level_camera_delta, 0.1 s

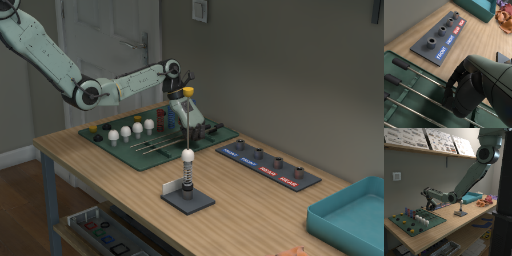R 5 905 1970, -4 95 29, 62 25 -74, 0, tips 22 47 128, 25 63 130, 8 54 75, -14 51 67. Base. Camera 947, 0 40 92, 100 -1 0

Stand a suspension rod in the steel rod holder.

R500500500500500500501t503518489i504483488m500501500r499501500 B500500500
